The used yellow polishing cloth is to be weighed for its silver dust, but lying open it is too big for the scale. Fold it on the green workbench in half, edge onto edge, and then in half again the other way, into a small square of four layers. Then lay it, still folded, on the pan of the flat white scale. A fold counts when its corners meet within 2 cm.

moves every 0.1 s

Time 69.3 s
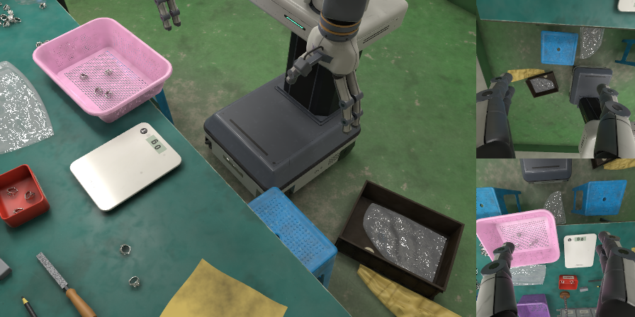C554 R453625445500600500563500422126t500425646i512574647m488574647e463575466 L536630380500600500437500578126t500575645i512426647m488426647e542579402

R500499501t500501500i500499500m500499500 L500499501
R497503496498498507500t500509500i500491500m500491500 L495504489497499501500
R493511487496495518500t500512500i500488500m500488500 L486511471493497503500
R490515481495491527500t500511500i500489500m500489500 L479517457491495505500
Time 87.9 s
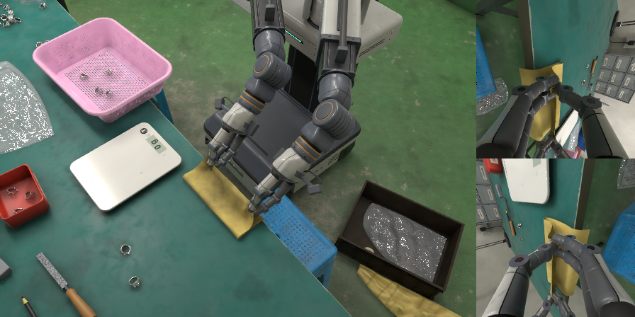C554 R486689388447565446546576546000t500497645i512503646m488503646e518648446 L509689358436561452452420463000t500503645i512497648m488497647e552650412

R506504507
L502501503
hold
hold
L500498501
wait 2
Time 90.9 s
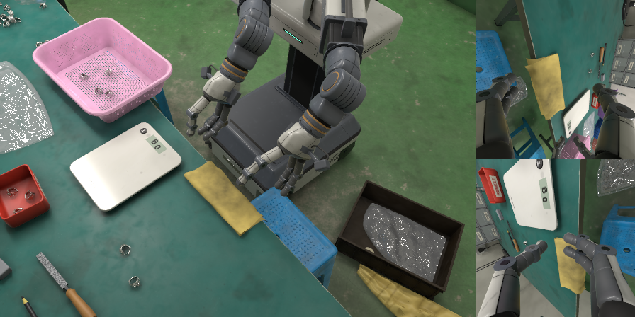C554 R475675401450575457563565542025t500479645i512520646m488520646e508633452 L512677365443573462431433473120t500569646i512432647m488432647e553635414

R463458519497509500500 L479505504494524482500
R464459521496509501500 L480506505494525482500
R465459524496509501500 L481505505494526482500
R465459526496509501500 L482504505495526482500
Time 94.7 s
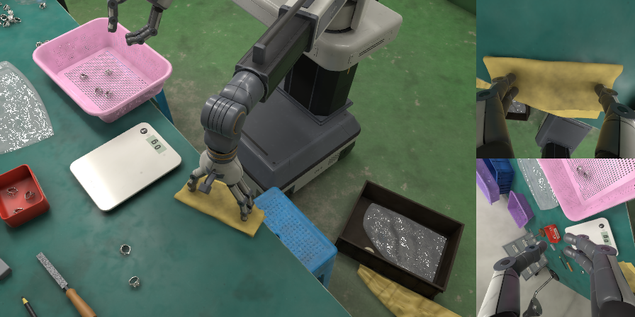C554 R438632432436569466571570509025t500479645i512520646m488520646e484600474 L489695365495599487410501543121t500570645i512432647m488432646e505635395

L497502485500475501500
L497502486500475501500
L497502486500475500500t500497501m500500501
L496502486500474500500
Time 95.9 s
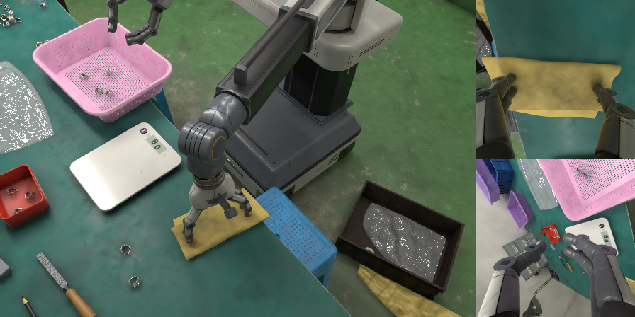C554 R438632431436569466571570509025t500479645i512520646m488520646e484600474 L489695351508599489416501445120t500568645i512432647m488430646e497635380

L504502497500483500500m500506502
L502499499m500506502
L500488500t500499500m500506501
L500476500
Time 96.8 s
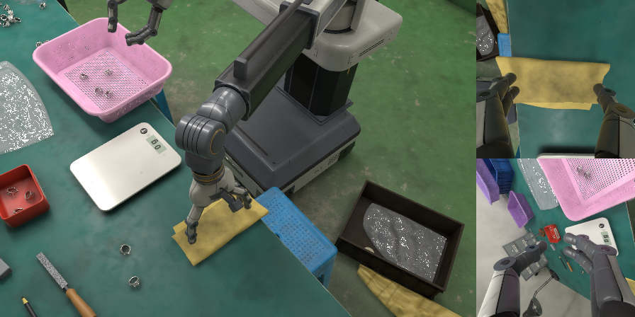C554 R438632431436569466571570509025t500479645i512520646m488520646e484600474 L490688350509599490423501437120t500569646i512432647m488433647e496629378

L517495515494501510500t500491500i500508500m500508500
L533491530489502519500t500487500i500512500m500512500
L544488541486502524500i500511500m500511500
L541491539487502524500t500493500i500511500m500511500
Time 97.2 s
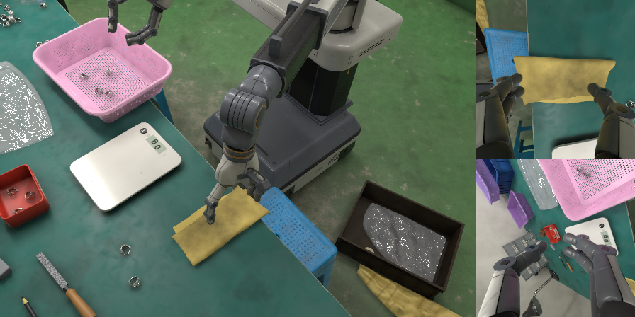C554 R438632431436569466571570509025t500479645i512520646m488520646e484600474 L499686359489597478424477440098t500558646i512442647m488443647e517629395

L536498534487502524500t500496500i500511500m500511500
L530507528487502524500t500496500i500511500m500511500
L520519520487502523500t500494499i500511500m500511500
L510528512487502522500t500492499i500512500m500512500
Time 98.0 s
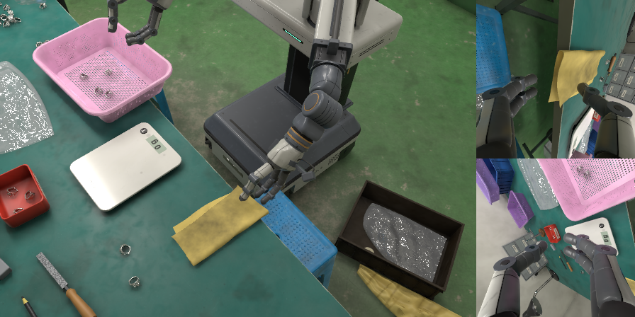C554 R438632431436569466571570509025t500479645i512520646m488520646e484600474 L509699370443567453447426458061t500542646i512464647m488463647e549654423

L485501489t500495499i500507499m500508499
L486499491t500497500i500501500m500501500
L491498494t500492499i500505499m500505499
Lt500498500i500497500m500497500
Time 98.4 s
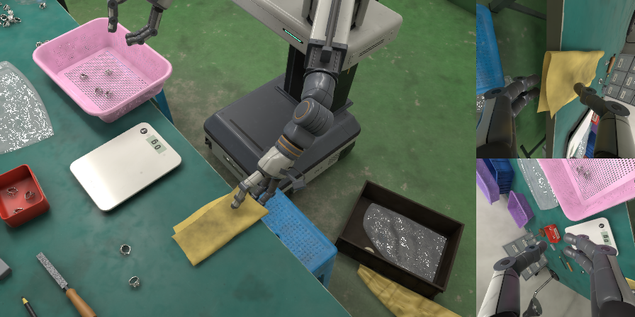C554 R438632431436569466571570509025t500479645i512520646m488520646e484600474 L504699366442567453448426458052t500536645i512467646m488467646e545655418

hold
hold
L511495509500501500500t500508500i500492500m500492500
L520490516499503498500t500512500i500489500m500489500
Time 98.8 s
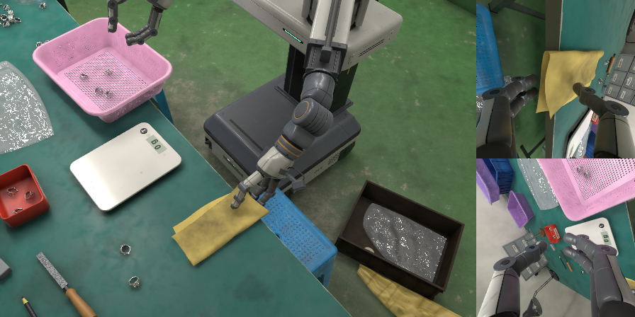C554 R438632431436569466571570509025t500479645i512520646m488520646e484600474 L505699367442567453448426458056t500537645i512464646m488464646e546654419

L521484517497508495500i500490500m500490500
L513481511495514492500
L505479504494520488500
L501477500493525486500
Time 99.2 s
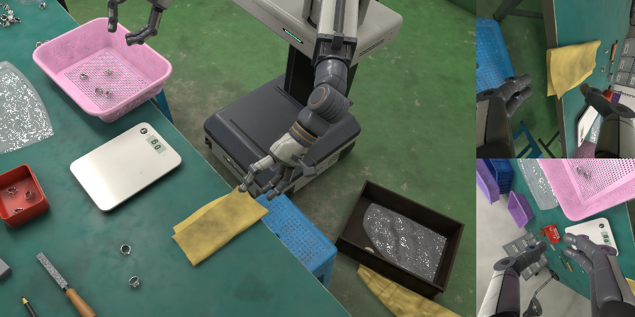C554 R438632431436569466571570509025t500479645i512520646m488520646e484600474 L511692372442571459434430473075t500547645i512455646m488454646e551647421

L498476498492527485500
L497477497492526485500
L493481495492526485500
L488485491492526485500
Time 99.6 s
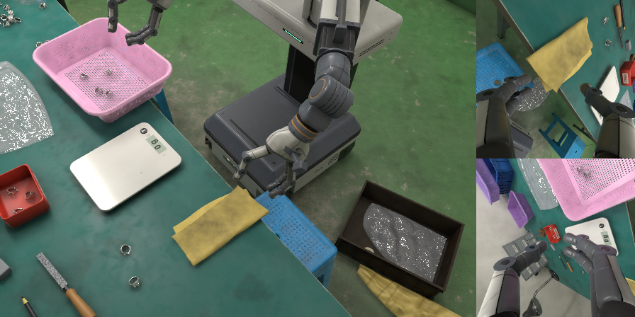C554 R438632431436569466571570509025t500479645i512520646m488520646e484600474 L509684370445579472417445507076t500547645i512454646m488454646e548637412

L482492487492526485500
L477496484492526485500
L475499483492526485500
L474499483492526485500
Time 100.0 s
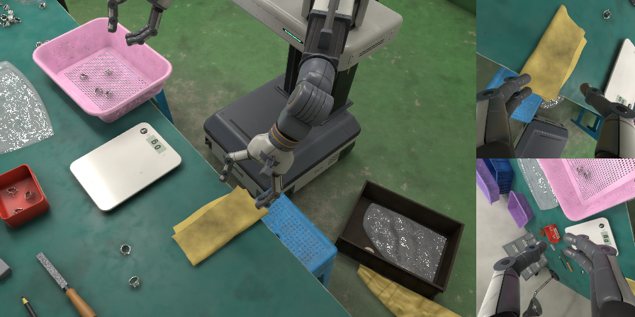C554 R438632431436569466571570509025t500479645i512520646m488520646e484600474 L501683364455587482417466544076t500547645i512454646m488454646e536631399

L475499483492526485500
L475499483492526486500
L475500483492526486500
L475501483492525486500
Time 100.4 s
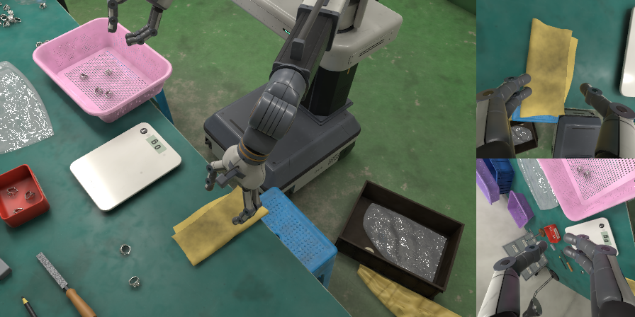C554 R438632431436569466571570509025t500479645i512520646m488520646e484600474 L492683357468594486434488574076t500547645i512454646m488454646e521628388

L475504483492522487500
L475508484493520488500
L474511484494519489500
L476511485495517491500
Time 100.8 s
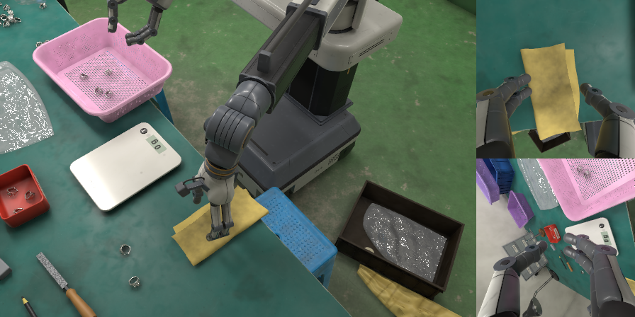C554 R438632431436569466571570509025t500479645i512520646m488520646e484600474 L482687350480597485458505591076t500547645i512454646m488454646e505629381

L484507490496511494500
hold
hold
hold
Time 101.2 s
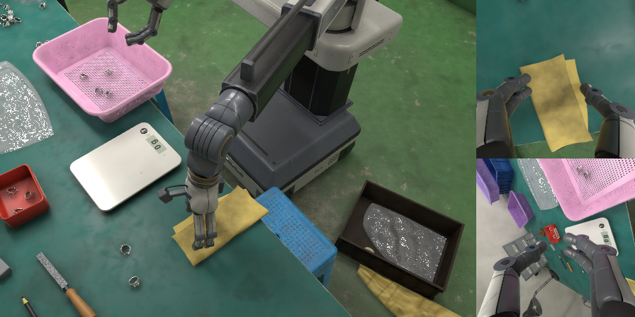C554 R438632431436569466571570509025t500479645i512520646m488520646e484600474 L478689347484597484468510594076t500547645i512454646m488454646e500631379

hold
L501504501t500499500i500501500m500501500
L501510501t500494500i500504500m500504500
L500513501t500497500i500503500m500503500
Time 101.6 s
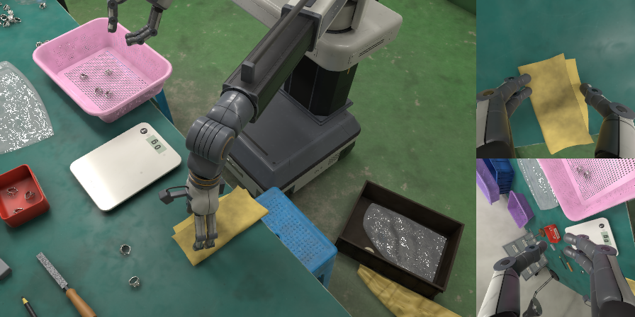C554 R438632431436569466571570509025t500479645i512520646m488520646e484600474 L478691347484597484468510594073t500546645i512455646m488455646e500633379

L500511501t500492500i500506500m500506500
Lt500501500i500501500m500501500
Li500499500m500499500
L501502500i500498500m500498500
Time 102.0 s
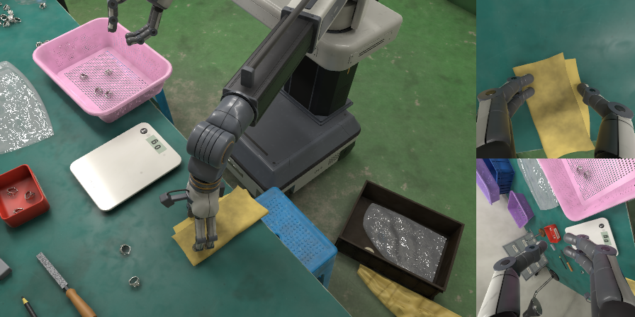C554 R438632431436569466571570509025t500479645i512520646m488520646e484600474 L478693347483597484468510594067t500543645i512458646m488458646e500635379

Lt500502501
Lt500502501
L500502502t500495501i500505500m500505500
L500502504
L499502505t500495500i500505500m500505500
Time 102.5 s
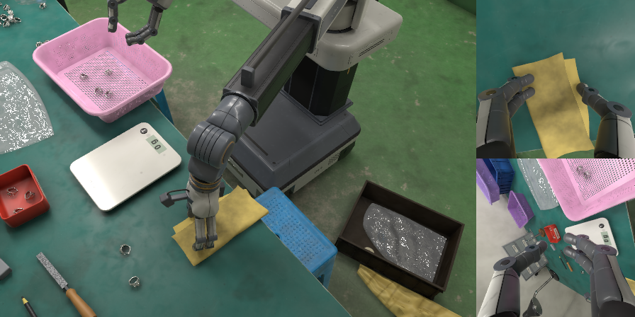C554 R438632431436569466571570509025t500479645i512520646m488520646e484600474 L478693348483597485467509594063t500540645i512460646m488460646e500635379

L499502504t500495500i500504500m500504500
L500502503t500484497i500513498m500513498
L500502502t500474493i500520496m500520496
Lt500502501i500499501m500499501
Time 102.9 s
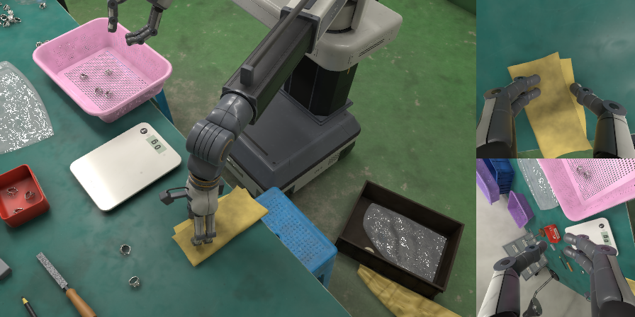C554 R438632431436569466571570509025t500479645i512520646m488520646e484600474 L477694349484597485467509594035t500525643i512473645m488473645e500636380

Li500492502m500492502
Lt500517504
Lt500514502
L500499501t500512502
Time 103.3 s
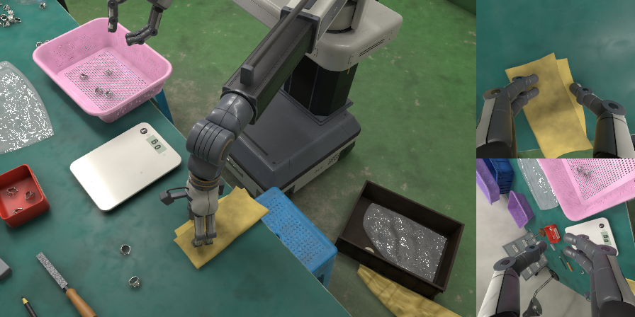C554 R438632431436569466571570509025t500479645i512520646m488520646e484600474 L477694349484597484467510594048t500531644i512465647m488465647e500635380

Lt500512502
L500500501t500510501
Lt500508501
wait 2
L499503503
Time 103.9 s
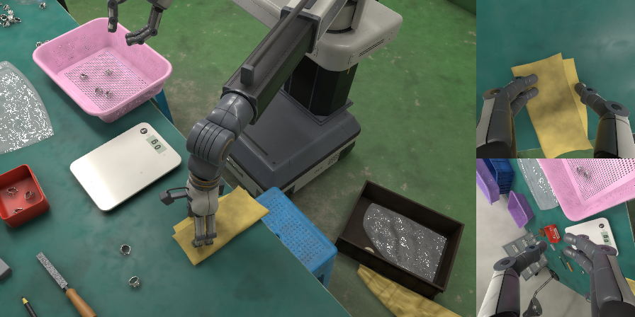C554 R438632431436569466571570509025t500479645i512520646m488520646e484600474 L477693348484597484467510594056t500539646i512465647m488465647e500635380

L498504504
L498505504t500505500
hold
hold
hold
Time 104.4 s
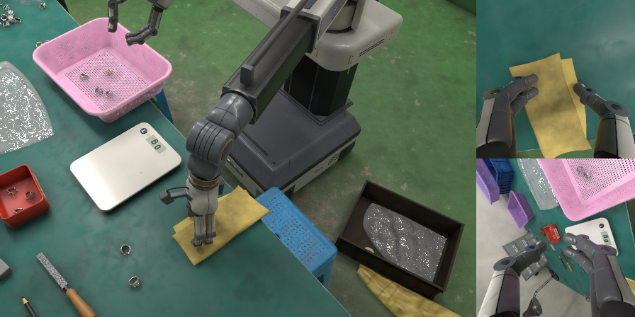C554 R438632431436569466571570509025t500479645i512520646m488520646e484600474 L477694349483597485467509594054t500536645i512465647m488465647e500635380

L499505502501500502500
L500506501504500503500
Lt500507502
L499504501501500501500
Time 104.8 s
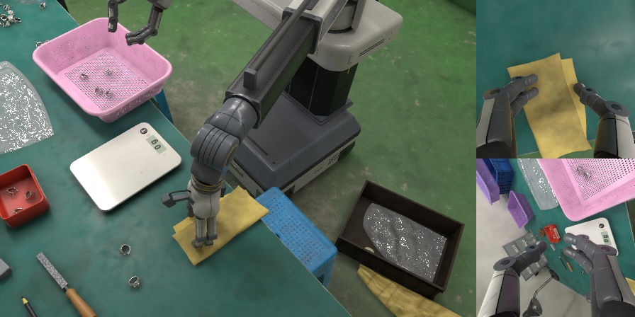C554 R438632431436569466571570509025t500479645i512520646m488520646e484600474 L477694349480597489467504594054t500536645i512465647m488465647e501635378

L494504498498500503500t500507502
L489505494496500506500m500499500
L486505492495500507500
L487505492495500507500
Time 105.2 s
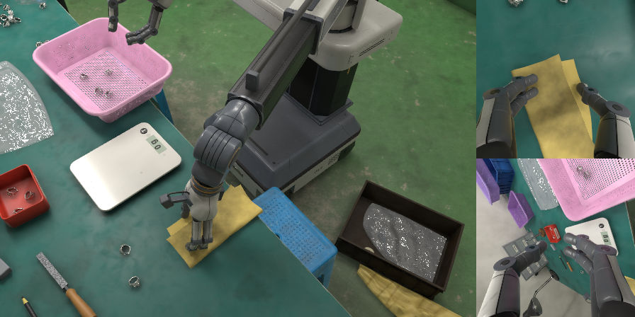C554 R438632432436569466571570509025t500479645i512520646m488520646e484600474 L474694346473595486467505594060t500542646i512465647m488465647e502636377

L490505494496500505500t500501501
L495503497t500499500
L498494499t500497500
L498486500t500495500
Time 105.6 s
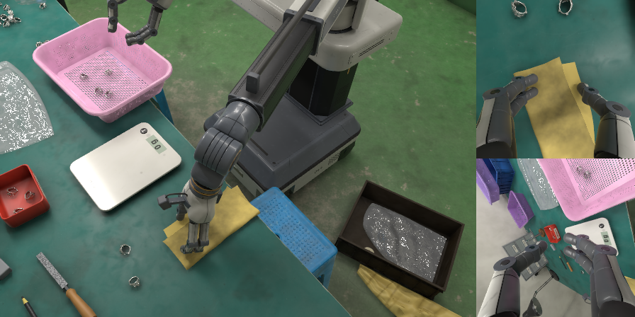C554 R438632431436569466571570509025t500479645i512520646m488520646e484600474 L472693345469594484467506594060t500542646i512465647m488464647e502637377

L499485501t500495500
L500491501t500496499
hold
hold
hold
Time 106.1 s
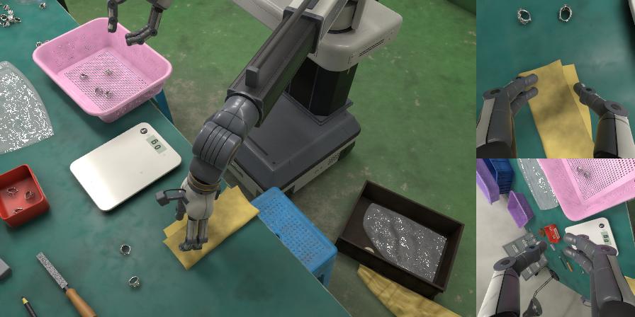C554 R438632431436569466571570509025t500479645i512520646m488520646e484600474 L472690345470594483467507594055t500537645i512465647m488464647e502634377

L503497506503487500500t500508500i500491500m500492500
L506495512507473499500t500510500i500490500m500490500
L507494515509466499500m500492500
L507495515509465499500t500504500
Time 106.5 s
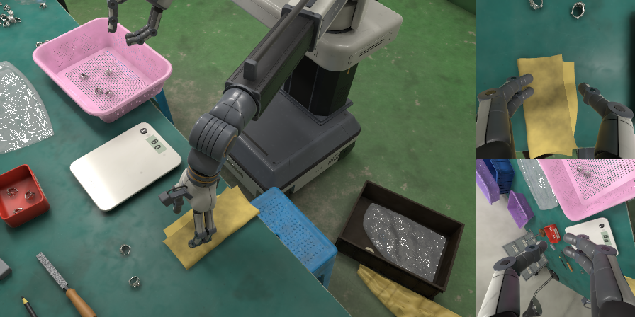C554 R438632431436569466571570509025t500479645i512520646m488520646e484600474 L474689348476595482441500581072t500545645i512457647m488456647e501632381

L507496514508465499500
L507495514509465499500
L507495514509465499500
L507497513509465499500
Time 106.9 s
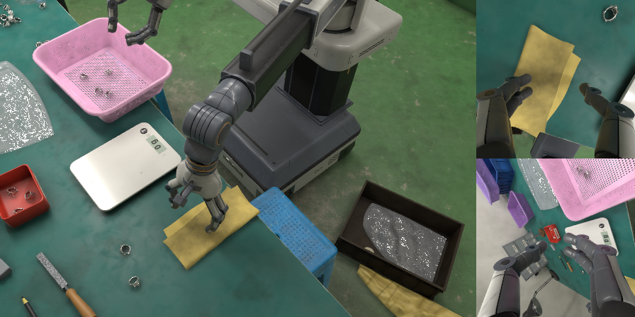C554 R438632431436569466571570509025t500479645i512520646m488520646e484600474 L477688354485598484410493544074t500546645i512455647m488455647e499630385

L507499513509465499500
L507501513509466499500
L507502514509466499500
L507504514509465499500
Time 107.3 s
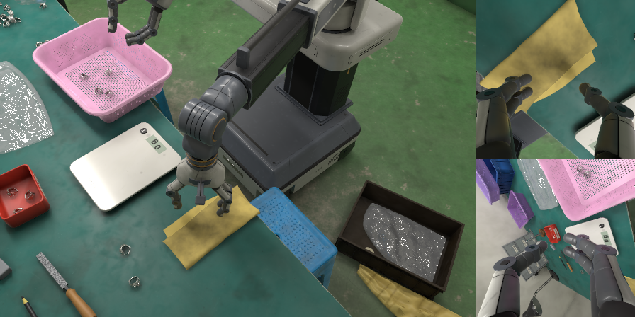C554 R438632431436569466571570509025t500479645i512520646m488520646e484600474 L479689359492599491400492496074t500546645i512455647m488455647e497630386

L508504513509465499500
L508504513509465499500
L508504513509465499500
L507504513508467499500
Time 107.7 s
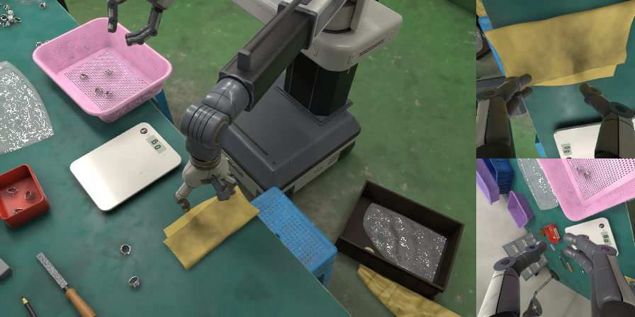C554 R438632431436569466571570509025t500479645i512520646m488520646e484600474 L482691364495600501414496449074t500546645i512455647m488455647e498631385

L505502509505479500500
L502500504502492500500
L501499501501499500500
hold
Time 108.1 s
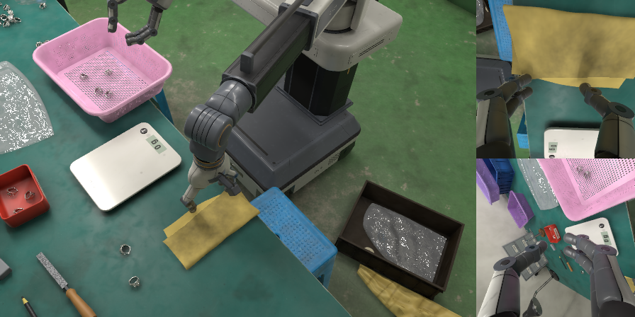C554 R438632431436569466571570509025t500479645i512520646m488520646e484600474 L484692367495600505425499434074t500546645i512455647m488455647e499632385

hold
L497499506500500501500t500506500i500494500m500494500
L495500511501499501500
L496502510501499501500
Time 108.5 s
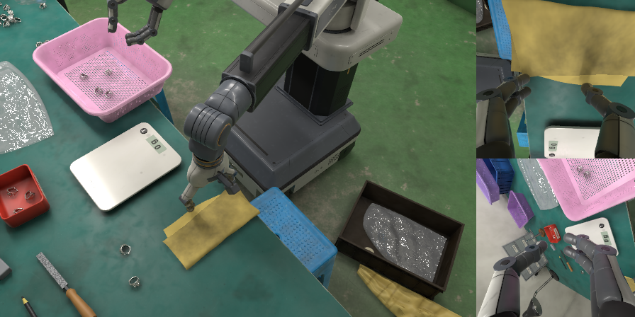C554 R438632431436569466571570509025t500479645i512520646m488520646e484600474 L483692368494600505426499433082t500550646i512451647m488451647e499633387

L499504504
L500506501
L500506501
L500504501
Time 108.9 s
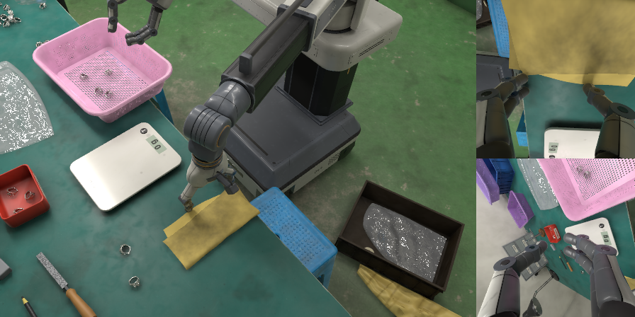C554 R438632431436569466571570509025t500479645i512520646m488520646e484600474 L482694369494600506426500433085t500552646i512450646m488450647e499634387

hold
hold
L500503501i500499501
hold
hold
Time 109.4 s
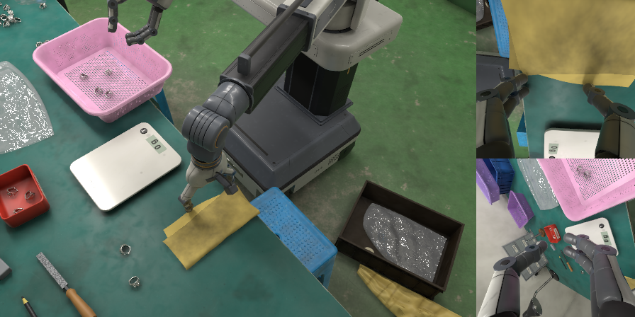C554 R438632431436569466571570509025t500479645i512520646m488520646e484600474 L482694369495600506426501433085t500552645i512450646m488450647e498635387

hold
L499503500t500506500i500492501m500494500
L498503499500501501500i500491501
L497503499i500491501
L498504499i500491500
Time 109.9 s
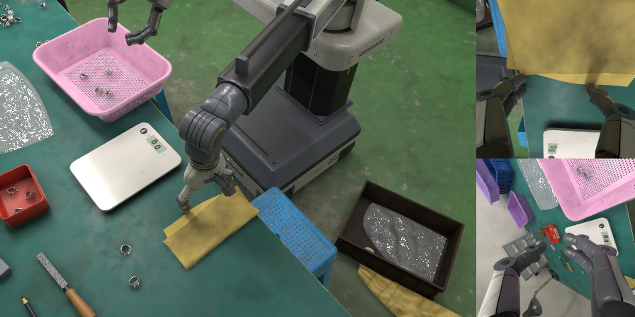C554 R438632431436569466571570509025t500479645i512520646m488520646e484600474 L481694369496600507425502434095t500557646i512446647m488444647e497635386

hold
Li500493500
hold
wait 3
L501500501499500503500
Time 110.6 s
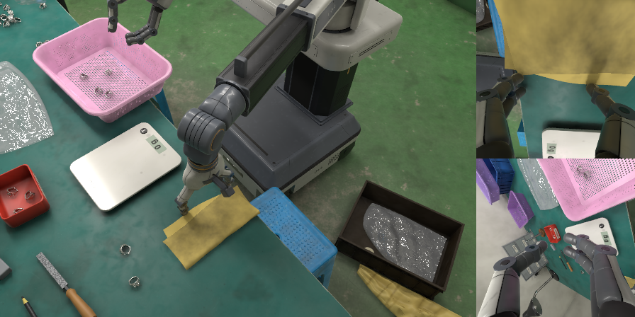C554 R438632431436569466571570509025t500479645i512520646m488520646e484600474 L481694368496600507425501434097t500558646i512442647m488444647e496635385

L502496501498499503500
L503496500498497503500
L503497500499495502500i500500499
L502501499500496500500i500504500
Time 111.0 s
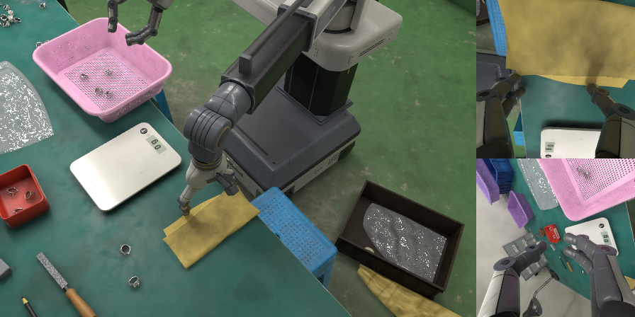C554 R438632431436569466571570509025t500479645i512520646m488520646e484600474 L482694368493600506428499430099t500558646i512439647m488444647e499634386

L501504500502499498500i500505500
L500504500502500498500
L500503500i500501500
Lt500496501i500504501m500503500
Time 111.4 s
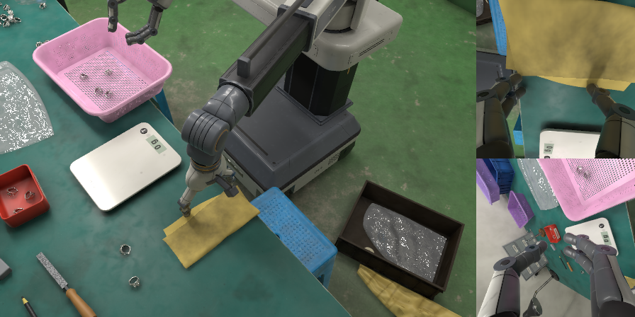C554 R438632432436569466571570509025t500479645i512520646m488520646e484600474 L482695368494600507429501430098t500558645i512440646m488444647e498635385

Lt500494501i500505501m500505500
hold
Li500506501
hold
L499503500i500506501
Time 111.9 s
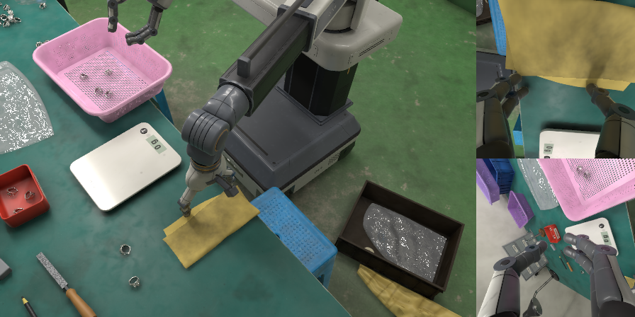C554 R438632432436569466571570509025t500479645i512520646m488520646e484600474 L482695368494600507429501430096t500557646i512440646m488449647e498635385

L498503499t500499501i500503501m500496501
L497503498500501499500t500504500i500500501m500491500
L496503498t500507500i500499501m500491500
Lt500509499
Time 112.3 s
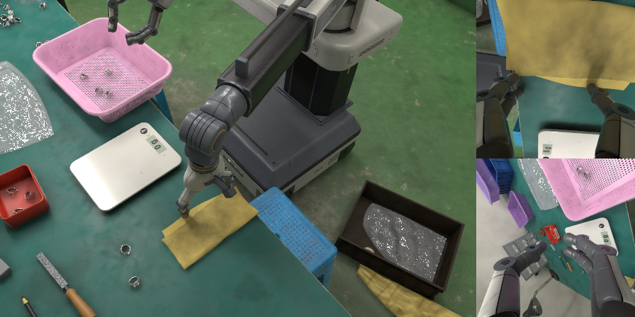C554 R438632432436569466571570509025t500479645i512520646m488520646e484600474 L481695367495600506428501430104t500559646i512436646m488440647e497635385

L498503499t500508499
Lt500506499i500503500
hold
Li500505501
hold
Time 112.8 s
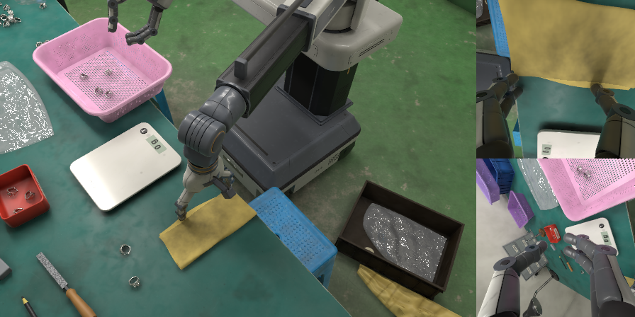C554 R438632432436569466571570509025t500479645i512520646m488520646e484600474 L481695367495600506428501430110t500565645i512436646m488439647e497635384

Li500506501
Lt500502500i500505501m500498499
L499499500
L499496500i500505502m500498500
L500490496500501500500m500499500
L501485490499503499500t500499500i500501501
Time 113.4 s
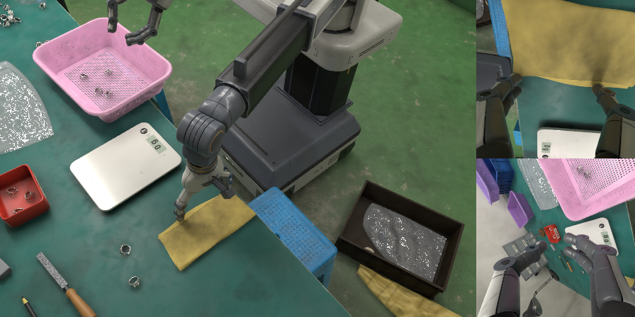C554 R438632431436569466571570509025t500479645i512520646m488520646e484600474 L481693366495600507428501431111t500567645i512440647m488437647e496634384

L503488479496504498500t500498501i500498500
L504495472494505498500i500497499
L505503473495505498500t500498500
L503507480496504498500t500499500
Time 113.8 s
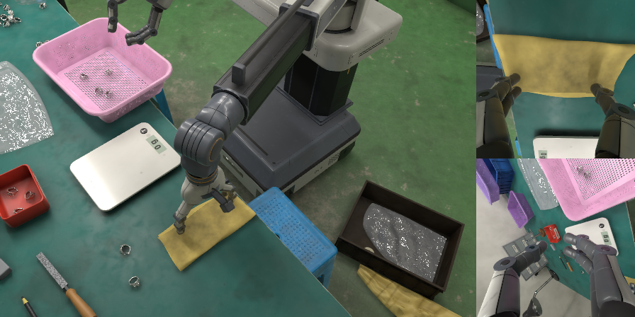C554 R438632431436569466571570509025t500479645i512520646m488520646e484600474 L482692355499600501423500436110t500564646i512438647m488437647e496632377

L502511490
L501511498
L500507501
L501504501
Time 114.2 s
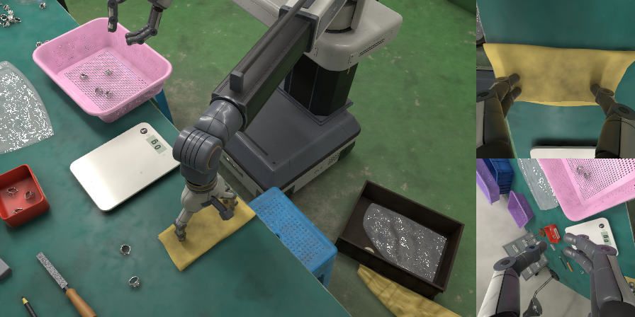C554 R438632432436569466571570509025t500479645i512520646m488520646e484600474 L482695353500600500422500437110t500564646i512437646m488437646e495635375

L506504504
L512504507
L515504508
L515504508m500500501
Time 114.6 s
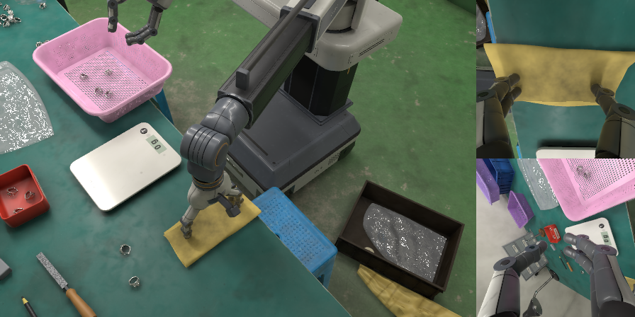C554 R438632432436569466571570509025t500479645i512520646m488520646e484600474 L486695355500600500422500437110t500565645i512438646m488437646e498635377

L511503506t500499500i500499501
L506501503
L502489501
L502477501t500499500
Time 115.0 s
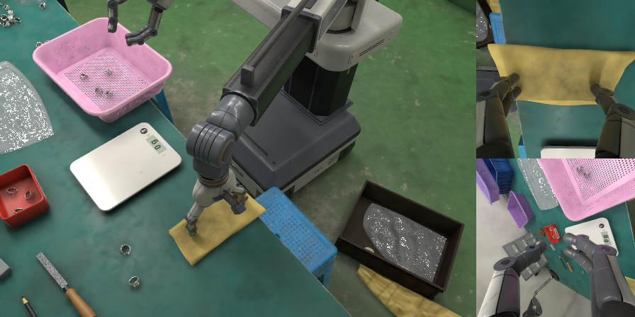C554 R438632431436569466571570509025t500479645i512520646m488520646e484600474 L488692356500600500423500437110t500564645i512437647m488437647e500634378

L501478502
L501489502
L500497501t500501500i500501499
hold
hold
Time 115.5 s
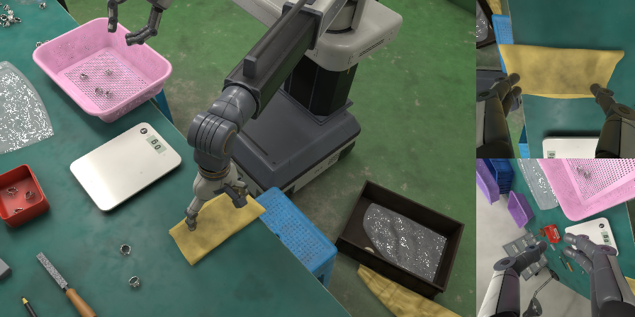C554 R438632431436569466571570509025t500479645i512520646m488520646e484600474 L488688356499600499422499437110t500564645i512438647m488437647e501629379

L516495512493500508500t500491500i500507500m500507499
L533492524487500516500t500488500i500513500m500511499
L544489532483500521500t500489500i500513500m500511499
L542492531483500522500t500493500i500512500m500512500
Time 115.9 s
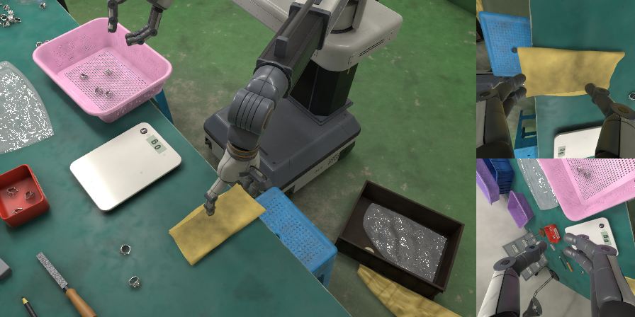C554 R438632431436569466571570509025t500479645i512520646m488520646e484600474 L498686363482597485425477439089t500554645i512448646m488447646e519629395

L537499526484500521500t500496500i500512500m500513500
L530508521484500521500t500496500i500512500m500513500
L520520514484501521500t500494500i500505500m500511500
L512528508484500520500t500491500i500505500m500505500
